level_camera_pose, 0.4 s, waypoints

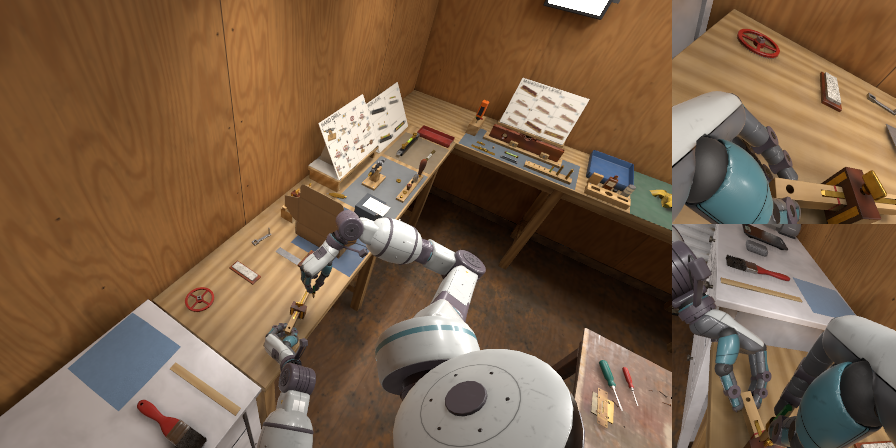R 33 1005 666, -3 99 -15, -87 -10 -48, 0, tips 22 49 153, 24 71 154, 9 56 79. L -41 1157 579, 31 55 78, 95 -18 -25, 9, tips 22 -44 152, 32 -77 155, 6 -70 153. Base. Camera 1191, 8 72 69, 99 -11 0
R508751417497599485413490452000t500500500i500500500m500500500 L490789395531555578595482475009t500500500i500500500m500500500 B500500500

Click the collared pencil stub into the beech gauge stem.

R493766400499599484425489435000t503514495i502487495 L490789395531555577595482475000t504470488i498525490m501506497
